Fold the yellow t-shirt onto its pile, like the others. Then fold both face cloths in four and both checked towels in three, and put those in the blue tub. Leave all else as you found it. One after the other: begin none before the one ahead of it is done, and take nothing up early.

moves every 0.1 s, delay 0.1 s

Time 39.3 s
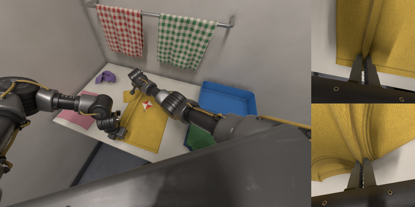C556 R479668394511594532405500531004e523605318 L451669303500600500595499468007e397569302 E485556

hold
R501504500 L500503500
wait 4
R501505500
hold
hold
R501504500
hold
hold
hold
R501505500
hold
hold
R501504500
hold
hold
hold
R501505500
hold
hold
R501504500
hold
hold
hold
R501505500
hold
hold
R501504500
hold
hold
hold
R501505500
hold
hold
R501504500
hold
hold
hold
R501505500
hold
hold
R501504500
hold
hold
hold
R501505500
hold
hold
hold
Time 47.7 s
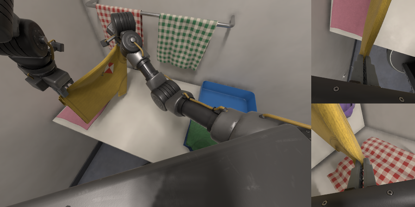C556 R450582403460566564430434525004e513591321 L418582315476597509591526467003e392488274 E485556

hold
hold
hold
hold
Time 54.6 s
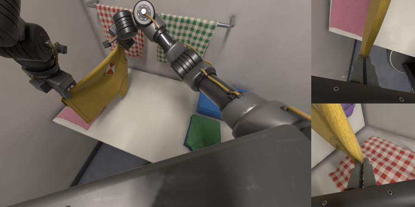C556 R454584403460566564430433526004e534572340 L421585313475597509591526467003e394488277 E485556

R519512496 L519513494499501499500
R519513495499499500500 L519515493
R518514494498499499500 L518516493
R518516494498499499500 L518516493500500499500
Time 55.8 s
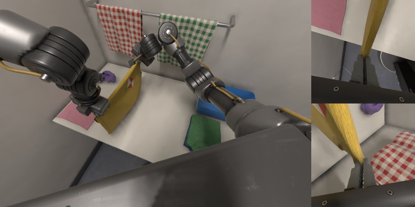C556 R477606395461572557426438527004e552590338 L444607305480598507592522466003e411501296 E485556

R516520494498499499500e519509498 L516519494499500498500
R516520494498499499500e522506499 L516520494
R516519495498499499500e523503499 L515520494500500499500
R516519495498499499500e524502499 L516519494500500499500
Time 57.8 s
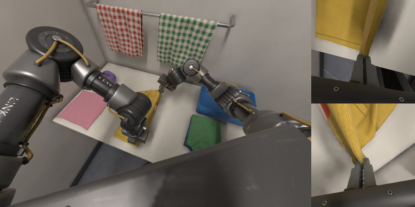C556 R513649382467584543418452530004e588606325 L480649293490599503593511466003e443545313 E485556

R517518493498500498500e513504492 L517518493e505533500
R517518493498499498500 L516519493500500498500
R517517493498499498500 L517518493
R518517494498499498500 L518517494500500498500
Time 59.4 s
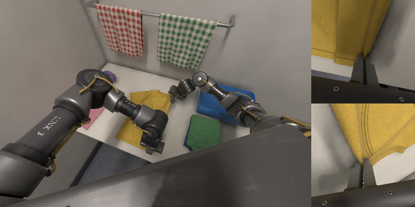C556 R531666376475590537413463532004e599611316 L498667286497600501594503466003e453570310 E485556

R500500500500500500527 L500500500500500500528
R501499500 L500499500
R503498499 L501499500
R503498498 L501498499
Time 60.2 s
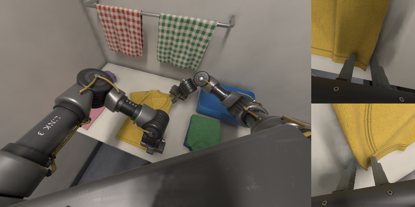C556 R533665375475590537413462532031e601610316 L498666286497600501594503466031e453569310 E485556

R501499499
hold
hold
R501494500500500499500 L500493500
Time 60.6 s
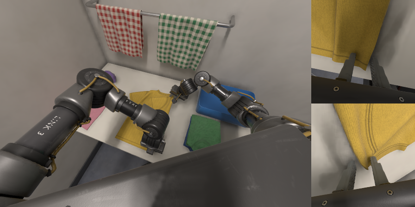C556 R533665375475590537413463532031e602610316 L498666286497600501594503466031e453569310 E485556

R502488500 L500486500500500499500
R503481500500500499500e502486511 L500479501499500498500
R502477499499500498500e503480516 L499475501499500498500
R501479499500499497500e500479517 L498478501
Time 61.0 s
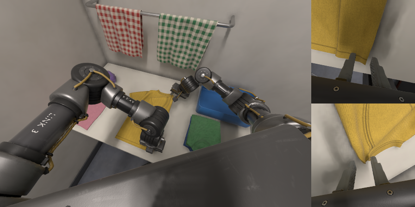C556 R534657375477590536412464532031e602605320 L498658286499600500594501466031e451563312 E485556

R499485499500498497503e498484514 L497484501500500499500
R497490500501498497500e496488511 L496489501
R494492501501497496500e494489511 L494492502500500499503
R490493501501496496500e490488513 L491493503
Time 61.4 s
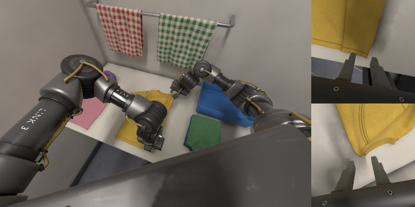C556 R533652375480591537410468528034e601599325 L497652286500600500594500466031e448559313 E485556

R487494501502496496500e490487514 L488494503499500500504
R483495500502496496500e487486515 L486495504
R480495501501496497503e483486515 L484495505
R477495502501496497500e479485516 L482495506
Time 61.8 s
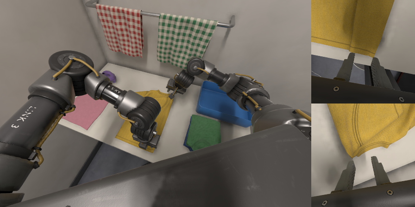C556 R526650375483591538406473522034e595593331 L491650288500600500594499466035e441556313 E485556

R474495501502496496504e476484517 L480496507500500500503
R470496501502496496500e472482518 L477496507
R468496502502497497500e469481517 L474497507
R464496503502496497500e464480516 L472497509
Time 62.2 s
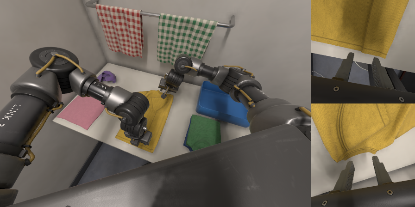C556 R513648376485590540404477516038e583585339 L481648291500600500594499466038e430554313 E485556

R462497503502496496503e460486512 L471498509500500500503
R459497503502496496500e455492508 L469498510
R456498503501496497500e453495504 L467498510
R453498504502496497500e450493502 L465498511
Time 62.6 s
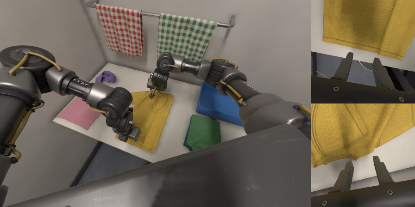C556 R496647377488590541402482510041e564581343 L468647295501600500594499466041e415552311 E485556

R451499503502497497500 L464499511
R451498503502497497500 L465499511
R455498503502497497503 L468499510500500500503
R465499502502497498500 L474500508
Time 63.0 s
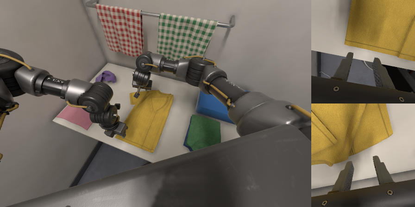C556 R475647379490590543401487505041e542578341 L453646300501600500594499466041e399550305 E485556

R475499502501498499500 L482500505
R488500501 L491500503
hold
R500500500
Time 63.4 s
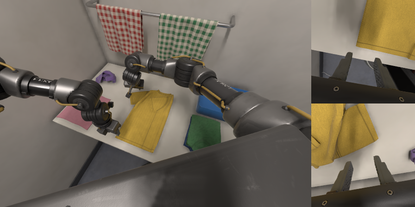C556 R468647379491589544401488503044e535576339 L448647302501600500594499466044e393549302 E485556

hold
R500500500
hold
hold
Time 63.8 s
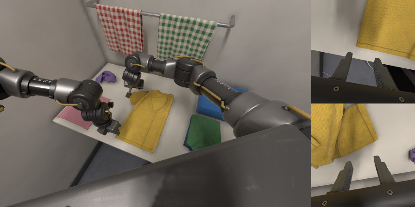C556 R468647379490589544401488503044e535577339 L448647302501600500594499466044e394549302 E485556

hold
R498503501499502499500 L501503501
R494506502498505498500 L502507502501500501497
R490510503496507498500 L502512503
R489513504495509497497 L502515504500500500500
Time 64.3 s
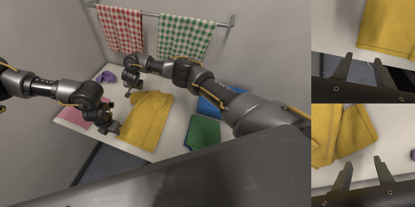C556 R466649380494591542401490508044e527576336 L448649302500600500594500466043e395552303 E485556

R490514504495510497500 L503517504
R490514503496510497500 L502516503
R488510506497510499500e453493471 L502516502500500500496
R491510505498509499500e455492468 L501515501
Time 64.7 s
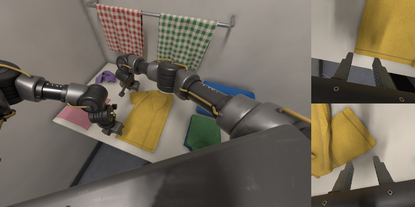C556 R462655382503593535403495523041e508573325 L449656304500600500594500465037e396558303 E485556

R496516500497507497500e479502482 L501514501501500500500
R500519498496507496500e502516496 L501514501
R503520500e511524500 L501516501
R502518504499502500500e507522497 L501516501
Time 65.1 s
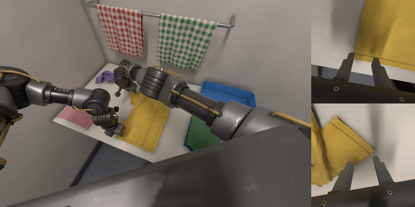C556 R460661382511595529406500534041e505578321 L449663304500600500594500465037e397563303 E485556

R500514504e502517495 L500513500
R500510502 L499509499
L500504499
R500501501501500500500
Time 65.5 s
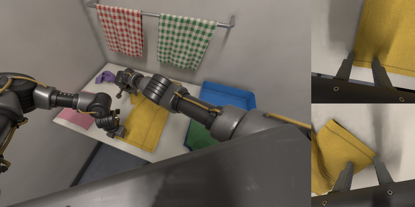C556 R461667383511595528406500534041e506583319 L449668305500600500594500465037e398567302 E485556

L501500500
hold
R499500500500500500497
R500502500 L500501500
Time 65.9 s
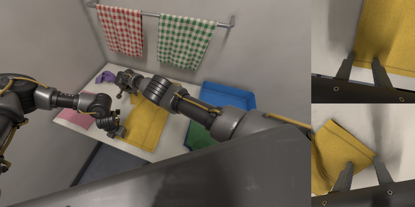C556 R461667383511595529406500534041e505583319 L449668304500600500594500465037e397567302 E485556

R500503500 L500502500
R500503500 L500503500
R500504500 L500503500
L500503500
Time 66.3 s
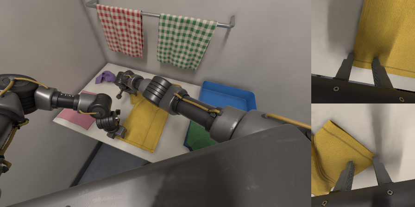C556 R460668383511595529406500534038e505584318 L449669305500600500594500465037e397568302 E485556

hold
hold
R501504500500500500492 L500503500500500500491
L500502500
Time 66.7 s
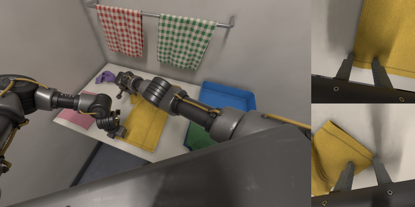C556 R460668384511595529406500534038e505585319 L449669305500600501594500465037e397568303 E485556

R501503500
hold
L499503501
R501504499
L499502501500500501500
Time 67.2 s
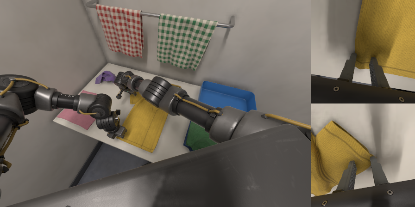C556 R460668384511595530406500534030e505585319 L450669305500600501594500465028e397568303 E485556

hold
hold
hold
hold
L499503501
hold
hold
hold
L499502501
hold
hold
L499503501
hold
hold
hold
hold
L499502501
hold
L499503501
hold
hold
hold
hold
hold
hold
L499502501
hold
L499503501
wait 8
L499502501
hold
L499503501
hold
hold
hold
hold
R501505500499500500490 L499502501500500500490
hold
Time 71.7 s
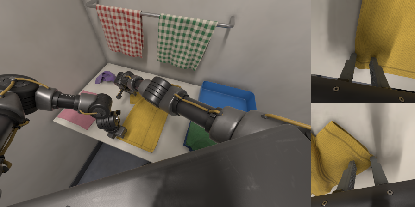C556 R460668384510595530406500534030e505585318 L450669305500600500594500465028e397568303 E485556

R502504499 L499503501
hold
hold
hold
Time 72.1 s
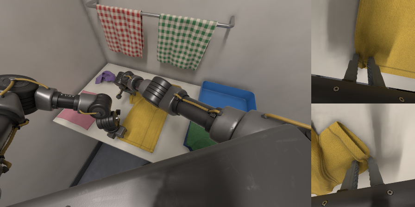C556 R460668384510595529406500534020e505585319 L450669305500600500594500465019e397568303 E485556

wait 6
R502505500
hold
R502504500
hold
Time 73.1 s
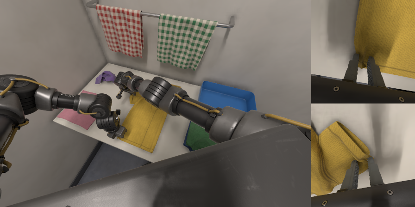C556 R460668384510595529406500534020e505585319 L450669305500600500594500465019e397568303 E485556

hold
hold
hold
L499502501
hold
L499503501
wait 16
L499502501
hold
L499503501
hold
hold
hold
hold
hold
hold
hold
hold
hold
R502505500500500499490 L499502500500500501491
hold
R502504499 L499503501
hold
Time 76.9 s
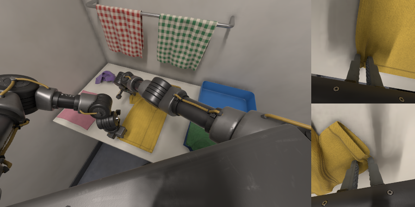C556 R460668384511595530406500534010e505585318 L449669305500600500594500465009e397568303 E485556

hold
hold
R502504500499500500495 L499503501500500500495
R502504500499500500495 L499503501500500500495
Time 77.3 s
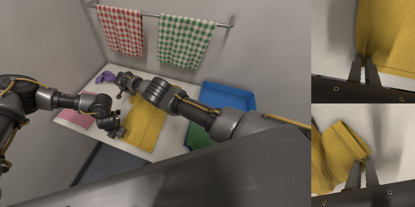C556 R460668384511595530406500534004e505585318 L449669305500600500594500465004e397568303 E485556

hold
R502505500
L499502501
R502504500
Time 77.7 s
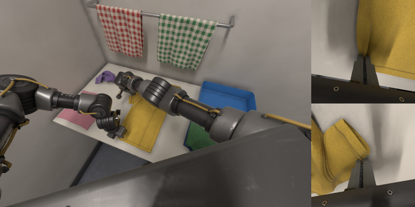C556 R460668384510595529406500534003e505585318 L449669305500600500594500465003e397568303 E485556

L499503501
hold
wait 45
Re506509500
Re509516499
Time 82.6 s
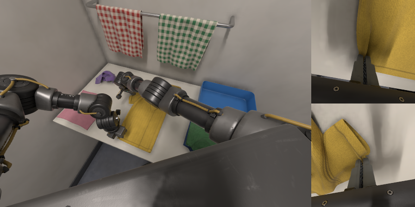C556 R460668384511595529406500534003e506586318 L449669305500600500594500465003e397568303 E485556

hold
Re504512495
R501502500500500500500 L499501500500500501500
R502498499500500501500 L500498500
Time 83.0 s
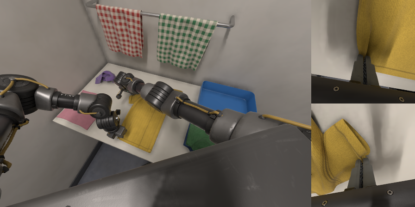C556 R460668384510595529406500534003e508592317 L449668305499600500594501465003e398568303 E485556

R502492500501500502500 L501495500501500502500
R502486500501500503500e519518502 L501491500501500504500
R502481499502500503500 L501489499501500505500
R503480499502500503500 L502489499502499504500
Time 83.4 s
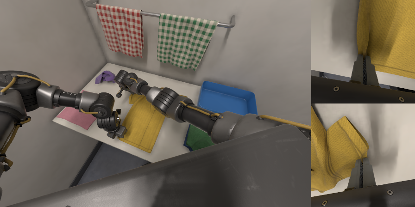C556 R461662383507595531406496534003e516600317 L450665304495600502594506465003e401565305 E485556

R504480498501500503500 L502490499501500503500
R507480498500501502500 L502492499501500503500
R509480497500500502500 L503493499501500503500
R512481496501500502500 L503493499
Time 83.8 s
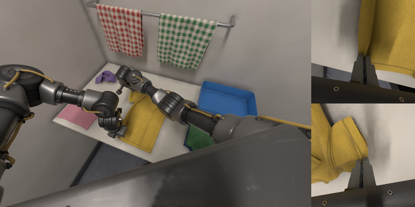C556 R463653382503595532406492534003e522606316 L451661304490599504593510466003e406562307 E485556

R513481495501500502500 L503493499500500502500
R514483495501500502500 L503494499501500503500
R515487495 L504495498501500503500
R515488495500500502500 L504496498501500502500e515492505
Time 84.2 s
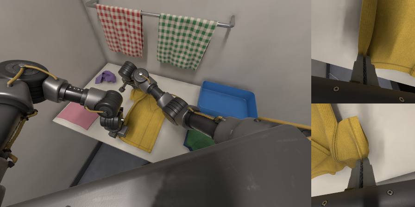C556 R469646380500594533407488534003e527612313 L452659303487599504593514466003e410560309 E485556

R516489494500500502500 L504495499501500502500e515486506
R518491493501501502500 L505495498501500503500e518489506
R519491493 L506496498e516491505
R520492493501500501500 L506496498501500502500e515494504
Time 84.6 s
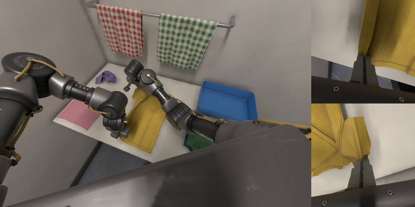C556 R477641377497594534407485534003e531618309 L454657303484599506593517466003e417555311 E485556

R520493493501500502500 L505496497501500503500e516495504
R520496492 L506497497e519494503
R520498492500500502500 L507499498500500502500e518494503
R520500493 L506500498501500502500e520492503
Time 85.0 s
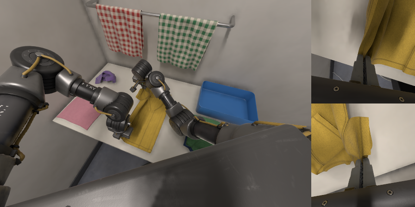C556 R486639374494594535408482534003e535623304 L457656302481598507592521466003e424553313 E485556

R520502493501500502500 L505500497501500502500e517496502
R519505492 L506501498501500502500
R519507492501500501500 L506501498500500502500
R519510493501500502500 L506502497500500502500
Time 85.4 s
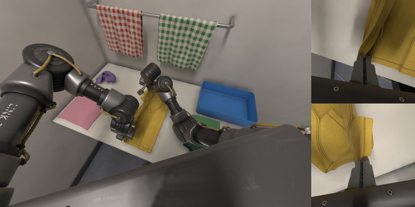C556 R494642371492593536408479533003e539629298 L459656301478597508591524466003e431553313 E485556

R519511494 L506502498501500502500
R519511493500500501500 L506503498501500502500
R517511493500500502500 L505503498501500503500
R516512494501500502500 L505503497501500503500
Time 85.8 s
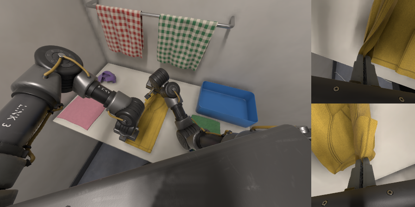C556 R502646368489592537409476533003e543634291 L462658300474596509590527467003e437554314 E485556

R515513494501501502500 L505503498501500502500
R514514495501501502500 L506504498501500502500
R514515495501500502500 L505505498501500502500
R513517495501500502500 L505506498501500503500
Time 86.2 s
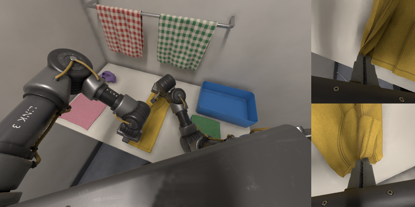C556 R509652366486591538410473533003e547637284 L464659299471595510589530467003e442556313 E485556

R512517495501500502500 L505507498
R510516496 L505507498501500502500
R507513497501500501500 L503505499501500502500
R505510498 L502504499
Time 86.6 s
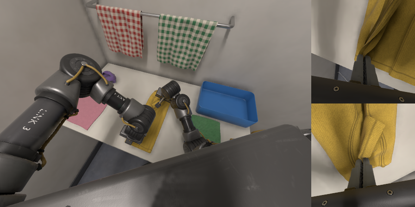C556 R513659364484591539410470533003e551640278 L466662298468594511588534468003e447560313 E485556

R503506499500500501500
hold
L500500500
hold
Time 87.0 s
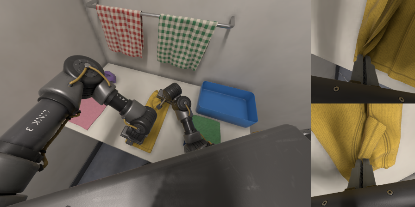C556 R514661364483591539411469533003e551640277 L466663298468594512588534468003e448560313 E485556

hold
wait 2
R497502501 L500502499
R493505502 L501504499
R492506503 L501505499500500501500
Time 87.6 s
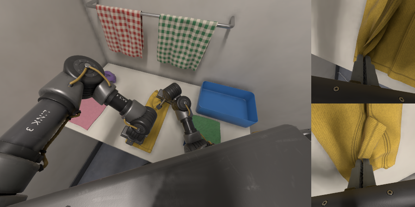C556 R513661364483591539411469533003e552640278 L467663298468594512588534468003e448561313 E485556

R493505504 L501505499
R496503502
L500501500
hold
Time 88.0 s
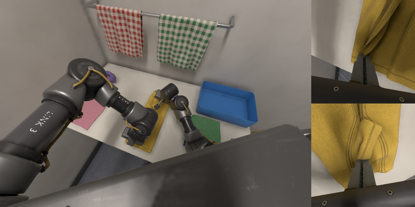C556 R510663365483591539411470533003e553639279 L467665298467594511588535468003e449562312 E485556

hold
hold
R501499500500500500530 L502499499500500500530
R503498499 L503499498
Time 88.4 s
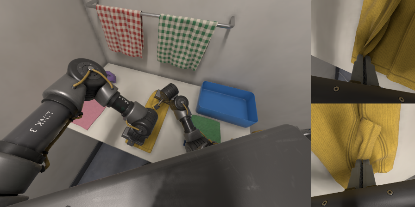C556 R511663365483591539411469533005e553639279 L467665298467594512588535468007e449562312 E485556

R504498498 L504499498
R505499498 L505499498
R504499498 L505499499
R504499498 L504499499
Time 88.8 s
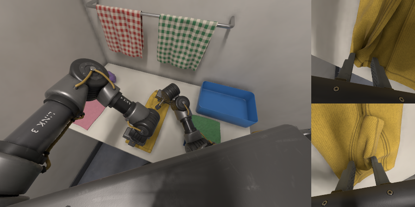C556 R512663364483591539411469533033e552640278 L469664297467594512588535468033e451562312 E485556

L502499499
hold
hold
hold
R505495499500500499500 L504494499500500497500
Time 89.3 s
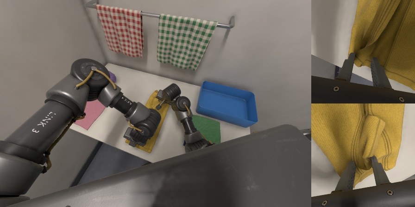C556 R513662364483591539411469533033e552640277 L470664297467594512588535468033e452562312 E485556

R509490497501501497500 L508489497499500495500
R510487496501501496500 L509486496498500494500
R510488496501500496500 L509487497498500495500
R506493498 L505492499499500497500
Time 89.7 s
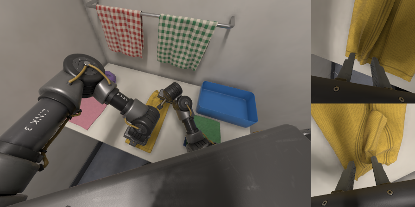C556 R517658363488591541409473533033e554640278 L473659296475596510590527467033e448558313 E485556

L502498499
hold
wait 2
R500499500
R500495500 L499495500
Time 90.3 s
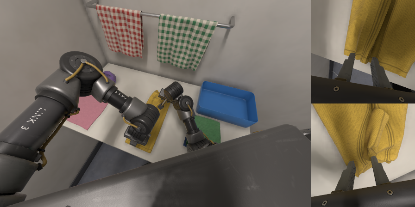C556 R518657363488591540409474533033e554640278 L474658295476597509591526467033e448557313 E485556

R500488500e498490501 L499488500e500486500
R500480500e499481501 L500480500e500478500
R500474500e499477501 L501475499e500474500
R500474499e498478501 L500475499e499475500
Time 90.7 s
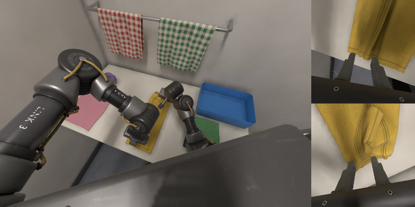C556 R518655363488591540409474533033e553640278 L474657295476597509591526467033e448555313 E485556

R500477500e499479501 L500477500e499477500
R500480500e500480501 L500480500e499480500
R500481500e501480501 L500481500e499480500
R500483500e502480500 L500483500e499482500
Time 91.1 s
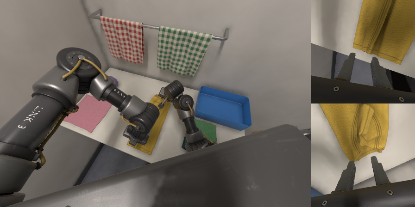C556 R518655363488591541409474533033e553640278 L474656295476597509591526467033e448555313 E485556

R500490499e504483499 L500490500e500488500
Re503492499
R500500500
hold
